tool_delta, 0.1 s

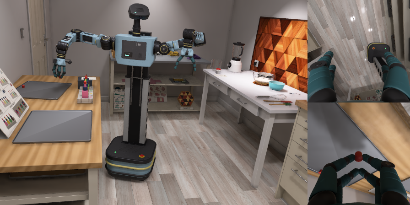R -672 520 1912, -15 98 -15, 74 1 -67, 13, tips 18 -15 130, 19 14 130, -19 7 128, -19 -7 127. L 239 359 1755, 0 100 0, -99 0 15, 112, tips 19 66 131, 19 -66 131, -19 -66 131, -19 66 131. Base. Camera 1482, 2 33 94, 100 -7 0

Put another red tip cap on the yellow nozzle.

R510583473499501500487t500506498i500488496m500497499r500504498 L500500500500500500500 B500500500
